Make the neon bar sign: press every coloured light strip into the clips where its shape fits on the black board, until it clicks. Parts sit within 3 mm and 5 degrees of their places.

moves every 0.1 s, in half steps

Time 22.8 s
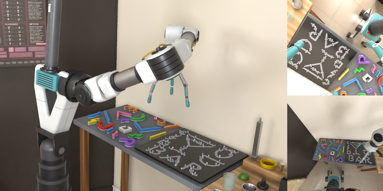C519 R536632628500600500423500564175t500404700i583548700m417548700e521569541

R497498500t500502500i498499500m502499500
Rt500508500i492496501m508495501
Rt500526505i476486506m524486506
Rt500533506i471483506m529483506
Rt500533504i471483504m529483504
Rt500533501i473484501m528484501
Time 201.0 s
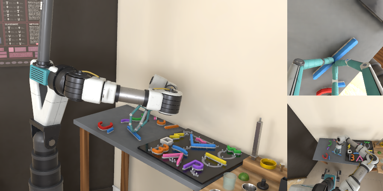C519 R498702692462592491430465437005t500489697i500507698m492504698e533628610

Rt500499500i501500500m499500500
R497492502t500498500i501501500m499501500
R497486502t500498500i502501500m499501500
R496476501t500497500i502501500m498501500
R496472501500504493500t500491501i512504500m492505500
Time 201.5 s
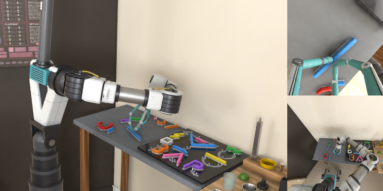C519 R498700692462592491430465437010t500486698i502508698m490506699e533627610

R493474500501508484500t500488502i517505501m490506501
R491482501501512477500t500492501i516504501
R488490501502514472500m495503501
R488494501502516472500
R488498501503518470500m499501500
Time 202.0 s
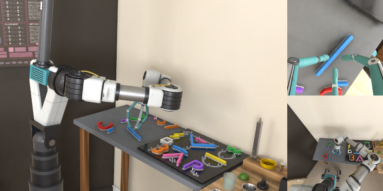C519 R497697692476597494421477443036t500475699i520513699m479512700e533623609

R488498501503518470500i501499500
R488502501505518469500t500500501
R488504501504514472500
R490504503504512478500
R491504501503510483500
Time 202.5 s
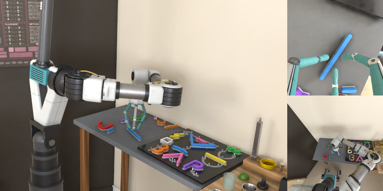C519 R497698693495600499412495452037t500475700i521512699m479512700e533620612

hold
R497502500501504494500
hold
hold
hold
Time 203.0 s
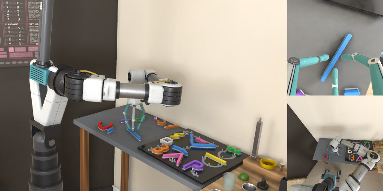C519 R497699693500600500411500455036t500475700i521512699m479512700e533620613

R494512499t500504500i498499501m503498500
R493526497502500499500t500506500i496498501m505497500
R493530497t500506500i496498500
R496524498t500506500i494497500m505497500
Rt500506500i494497500m505497500
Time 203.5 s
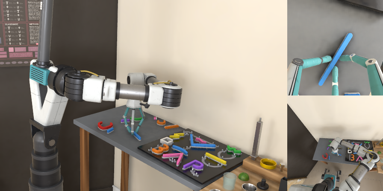C519 R496704692500600500411500455022t500484700i516509700m485509700e533622612

Rt500506500i495497500m505497500
Rt500506500i495497500m505497500
Rt500501499i494496499m500500499
Rt500500499
Ri494495499
Ri498498499m500499500
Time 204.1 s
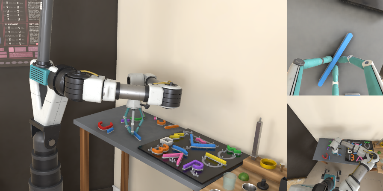C519 R496704693500600500411500455016t500485700i510507700m487508699e533622612

R497496500t500509497i491494496m508495497
R497488500t500516494i484489492m517490493
R497476500t500520492i479486489m521487490
R502454499500498500500i483485491m515488493
R513436498t500519493i486484492m512488495
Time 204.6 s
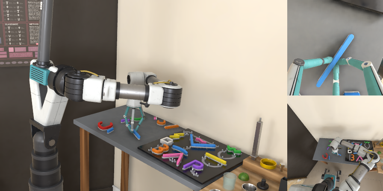C519 R497701692500600500411500455007t500487698i504507698m494506697e533621612

R550428491500494497500t500517494m511488495e503462463
R591432483500492497500i487483492m511487494
R632448474502490496500
R654468467503488498500t500518494i488482492m511487494
R665484465505486496500
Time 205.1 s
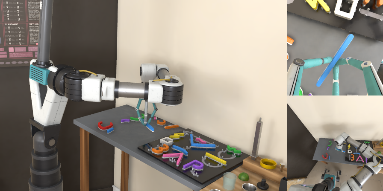C519 R516689689501600501413502450006t500486699i504506698m494505697e533615601

R669492464504486495500i489482492m510487494
R670496466503484493500
R670498466503484493500e497498468
R670498466503486493500t500519493i489482493m508487495e498496480
R670496466503486493500
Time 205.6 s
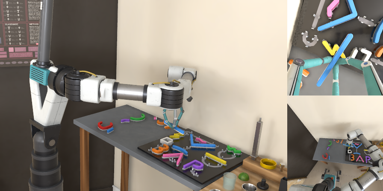C519 R552689682503600504419505441006t500486699i504505698m494505697e532615591

R667500465503486493500i490481493
R663506466503486493500
R644516470503488493500
R616524476504490495500t500520493i492481493m507487496
R574524486
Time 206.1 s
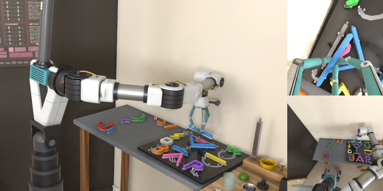C519 R585691675505600506425508434006t500485699i504504698m494504697e533616594

R539520492502496496500
R513512498
Rt500521492i492482493m506487495
hold
hold
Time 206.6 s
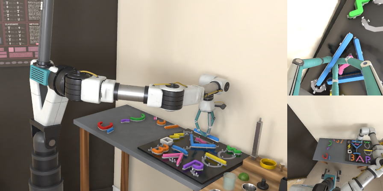C519 R590695674507600507426510433006t500485699i504504698m494504697e533617595

Rm505486495
hold
hold
R494496499496496501500
R493498497491492501500
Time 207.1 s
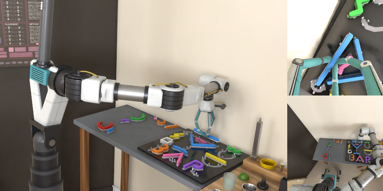C519 R590695674507600506427509432006t500485699i504504698m494504697e533617596

R493506500
R494514499494496502500
R496520498
R497518500
R498516501t500522492i493483494m504486496
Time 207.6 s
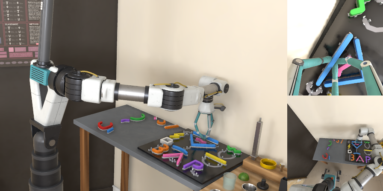C519 R590698673505600503429506430006t500485699i504504698m494504697e533618598

R498512501
R497510500
hold
hold
R496498501
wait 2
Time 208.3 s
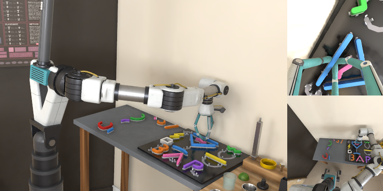C519 R590700673505600503429506430006t500485699i504504698m494504697e533619599

hold
hold
R496496501
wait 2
R496498501t500535484i483477488m514480490
R496500501t500539481i479475485m518478488
R496504501t500534485i479474485
R496508501
R496512501i480473485m517477488
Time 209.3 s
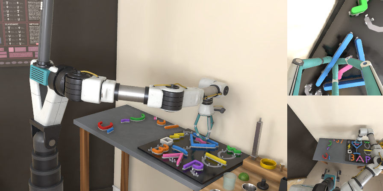C519 R590701673505600503429506430005t500485699i504504698m494504697e533620599

R496516501t500534485
R496522501
R496526501i481473486m515477489
Rt500532487i469480481m529483484
hold
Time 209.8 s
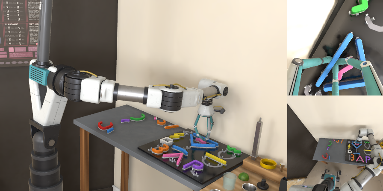C519 R590702674506600504429507430005t500486698i503505697m496504696e533620599

hold
hold
R494512499t500523492i477484487m521486489
R494504499t500508498i492494497m507495497
R494502499t500499500i501500500m499500500
R494500499t500499500i501501500m499501500
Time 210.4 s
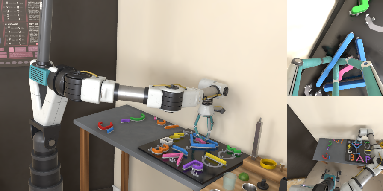C519 R590702674506600503429506430008t500484698i504505697m494505696e533620599

R494492499t500499500i501501500m499501500
R493480500t500499499i502501500m499501500
R482460506500496500500t500495500i507503501m494504501
R466442517500488500500t500489500i514506501m488506502
R429448542497474500500t500490501i513506501m488505502
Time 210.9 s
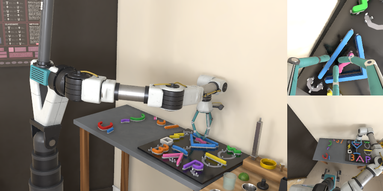C519 R587696675505600503432506427028t500475698i515510699m485510698e533618598

R396464568497462500500t500496501i509503501m491503502e501482519
R374480589496454501500t500502501i504501501
R367490599496450501500
R366496602496448501500i501500500
R365498603497448502500i501500500m499500500
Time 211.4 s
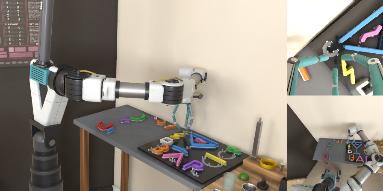C519 R562693694505600502459504409036t500475700i521512699m479512699e533615606

R365498603497446502500
R365498603497446502500
R367498603497446502500
R367498603497448502500e483500599
R367498603498448504500e477500605
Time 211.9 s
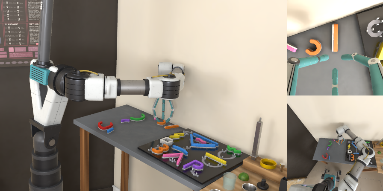C519 R534693716503600501497501400037t500475700i521512699m479512699e532616624

R367498603500448503500
R367504603500448503500
R372510600498450501500
R389520585498456501500
R410528567498466501500
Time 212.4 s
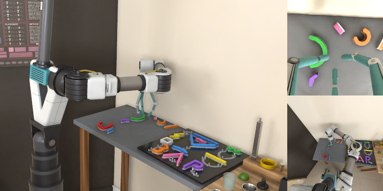C519 R509695737501600500532499405037t500475700i521512699m479512699e524617648

R442528542501478502500
R468522523501488502500
R486514508
R494506502
hold
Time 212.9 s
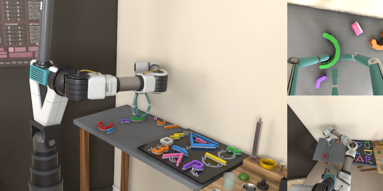C519 R504699741500600500539500408037t500475700i521512699m479512699e521620654

hold
hold
hold
R499498498
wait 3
R500514497t500503500i498499500m502499500
R503526493t500505500i496498500m504498500
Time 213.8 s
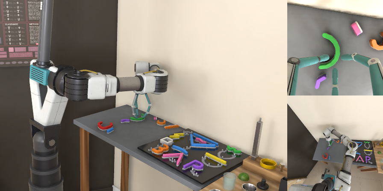C519 R504700741500600500539500408034t500477700i520512699m479512699e521620654

R503530493t500505500m504498500
R502522496t500505500i496498500m504498500
Rt500505500i496497500m504498500
Rt500505500i496497500m504498500
Rt500505500i496497500m504498500
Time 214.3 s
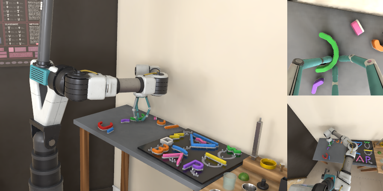C519 R505704740500600500539500408019t500485700i514508699m486508699e521622653

Rt500505500i496498500m504498500
Rt500505500i496498500m504498500
Rt500500499i500500499m500499500
Rt500507498i492495497m508494497
Rt500514495i484490493m516490493
R497488500t500519493i478486491m522487490
R497476500i482486491m518487491
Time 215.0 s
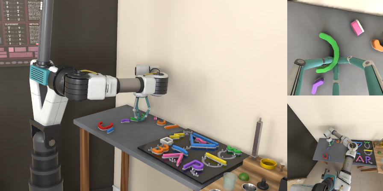C519 R505704740500600500539500408008t500488699i507507698m494507698e521622653

R499454496t500519492i486486492m513486492
R503436488500504500500t500518493m512486494
R524426458500514500500i488485493m511486494
R545430426500528500500
R566450393500540500500i489484493m511485493
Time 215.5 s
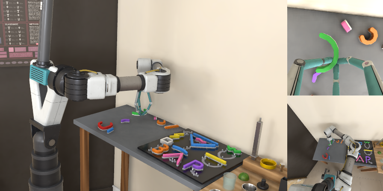C519 R508692734500600500533500405007t500488699i506506698m494506698e525617647

R578468372500548500500
R582486361500552500500e541490359
R583492359498552501500i489484493m509485494
R583496359498552501500
R584498360497552500500
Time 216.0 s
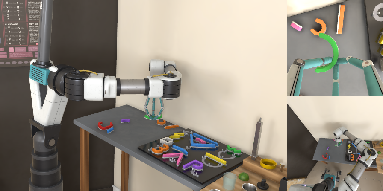C519 R525689706500600501497501400007t500487699i506505698m494505697e533614617

R586498359499554498500i490484493m509485494
R586496359499554498500
R584496357500554500500i491484494m508485495
R586496359498552501500
R584498360498552501500t500520492i492484494m507485495
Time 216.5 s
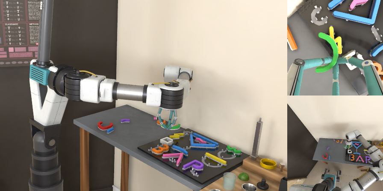C519 R543689677500600501459501409007t500487699i507505698m494505698e532615588

R584496360497552500500e471496388
R584496357499552498500e466494391
R586496359499554498500t500521492i493484494m506485495
R586498359499554498500
R586498359500554500500
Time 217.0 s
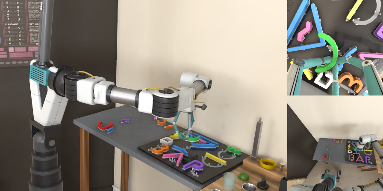C519 R561689647500600500428500430007t500486699i507504698m494504698e525614566

R584500360500552500500
R581504363499550498500
R569516381499544498500
R555524406499536498500
R535526440499524498500i493485495m505485495
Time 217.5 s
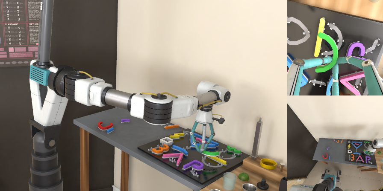C519 R577691621500600500409500459007t500486699i507504698m494504698e518615553

R518520467
R505512486
hold
hold
hold
hold
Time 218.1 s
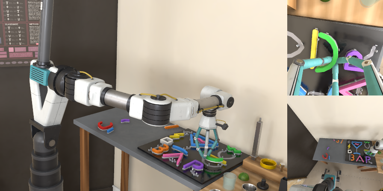C519 R580695616500600500407500464007t500486699i507504698m494504698e517616552

hold
hold
R497496502
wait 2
R493506500502502499500
R492516499503502498500
R492522499
R494520499
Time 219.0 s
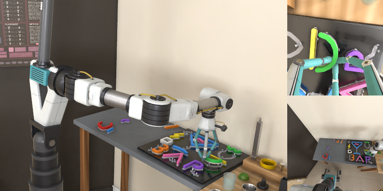C519 R580697616501600501407501464007t500486699i507504698m494504698e516616551

R496518501t500522491
R496514501
R498510501
hold
R497502500
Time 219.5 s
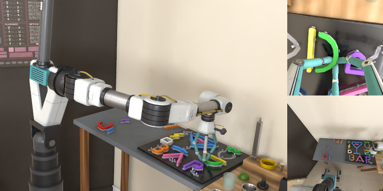C519 R579700616501600501407502465007t500486699i507504698m494505698e516616551

hold
hold
R497498502
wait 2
R497496502t500511496i496492497m503493498
R497494502t500499500i499500500m500500501
Ri501500500m499500500
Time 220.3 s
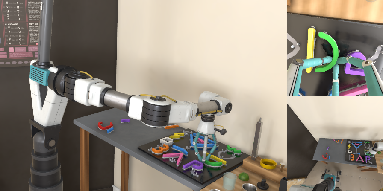C519 R579700616501600501407502465009t500485699i507506698m493506698e516617551

R498492501t500499500i502500500m498500500
R497488500t500499500i502500500m497500500
R497482500t500498500i503501500m497501500
R497474500t500491500i511505500m488506500
R498470501500498500500t500485500i516508501m484508501
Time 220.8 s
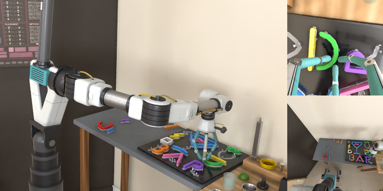C519 R579698616501600501407502464026t500478699i515509698m485509698e516616551

R508474504500488500500t500482500i518510501m482510501
R519482509500474500500t500483500i517510501m483509501
R536490516500458500500t500487500i513508500m486508500
R548494519500446497500t500494500e526500543
R546496519500446497500m496502500e526496543
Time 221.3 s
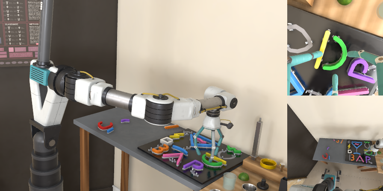C519 R586695619501600502418502443073t500456699i537522699m463521699e519616556

R538496515500456497500
R521496509499472498500
hold
hold
hold
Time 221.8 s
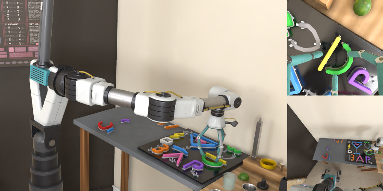C519 R590695620501600501428502430074t500457699i537522699m462522699e522615560

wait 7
R497498500
R497502500
R497510500
R497516500
R497520500
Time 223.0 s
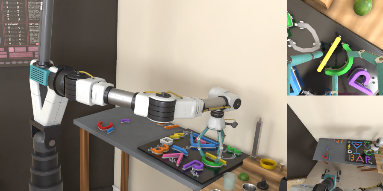C519 R590697620501600501428502430074t500457699i537522699m462522699e522616560

R497522500
R497526500i500500501
R499528498
R499526498i499500502m499500502
hold
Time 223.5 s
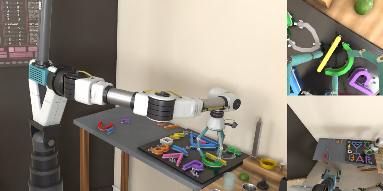C519 R590697621501600501428501430074t500457699i539522698m463521698e522616561

Ri498500503m498500503
Rm498500503
hold
R499520498t500505500i495498501m504497501
R499510498t500511501i491495501m509494501
R489496508502504499500t500512501i490494501m510494501
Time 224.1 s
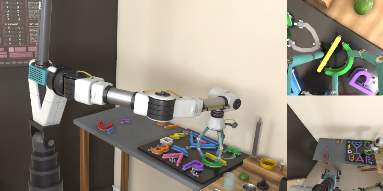C519 R590697621501600500428501430070t500462699i538522699m463521699e523616562

R470476527503512500500t500512500
R442466557503524500500t500506500i489494500m510494500
R413464588501538502500t500505500
R389472610498546504500i495497500m505497500
R380484621497550507500t500504499i495498499m504497499
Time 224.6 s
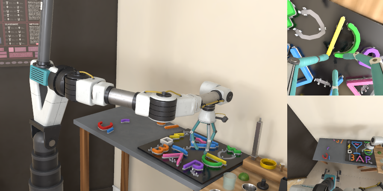C519 R578693633500600501417500445042t500474700i525514700m476514700e523615562

R377492624497552507500t500512496i485491495m515491495e522498548
R378496621497554507500t500499500i498499500m501499500
R378498621497554507500t500496501
R379498622496554508500
R379498622496554508500
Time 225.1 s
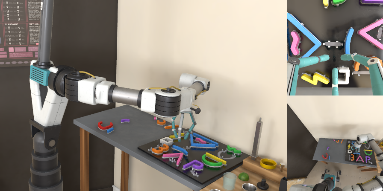C519 R554692659496600500402496479036t500475699i521512700m479512699e528615575

R379498622496554508500e525502596
R379498620496554508500
R379498620495554506500
R379498620495552506500
R379498622492552506500
